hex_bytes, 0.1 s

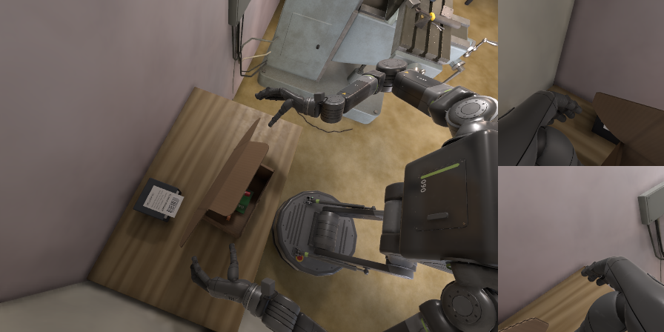R 121 669 448, -81 50 -29, -36 -6 93, 96, tips 15 -12 123, 21 106 124, 4 106 125, -13 107 122, -28 104 102. L -32 671 -24, -31 55 77, 94 6 34, 90, tips 15 6 124, 21 -99 125, 4 -99 125, -12 -100 121, -27 -99 105. Base. Camera 869, 9 94 33, 100 -10 0

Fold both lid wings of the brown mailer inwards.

85A74785D7D88A885A00080080080080080080080080080080080080080080080086875A86E80F8A27C5107800800800800800800800800800800800800800800800800800800
